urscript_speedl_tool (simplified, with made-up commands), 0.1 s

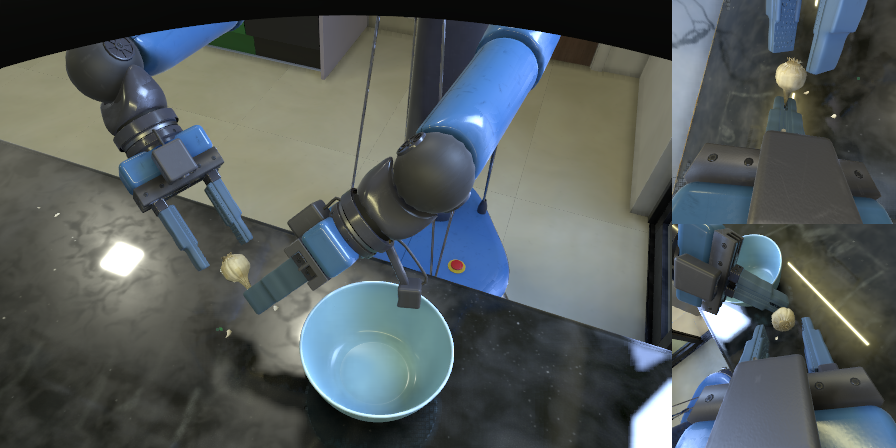R -129 441 379, 52 64 -57, -78 7 -63, 44. L -83 472 335, -77 61 -19, 27 58 77, 2. Camera 1422, -1 73 68, 100 1 0

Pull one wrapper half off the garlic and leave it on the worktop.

right: speedl(in_tool([0.004, -0.007, 0.051, 0.00, 0.00, 0.00]), a=5)
right: rq_move(137)
left: speedl(in_tool([0.007, -0.012, -0.004, 0.10, 0.27, -0.25]), a=5)
left: rq_move(254)
